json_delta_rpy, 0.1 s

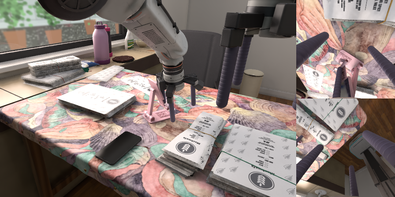R 588 -78 283, 0 0 -100, 0 -100 0, 116. L 857 168 66, 25 -5 -97, -94 -25 -23, 116. Camera 236 -97 414, 77 48 -43, 54 -84 2

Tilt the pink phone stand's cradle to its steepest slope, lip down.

{"left": {"position": {"x": -0.2, "y": 0.2, "z": -0.4}, "rotation": {"roll": -0.1, "pitch": -0.1, "yaw": 0.4}}}
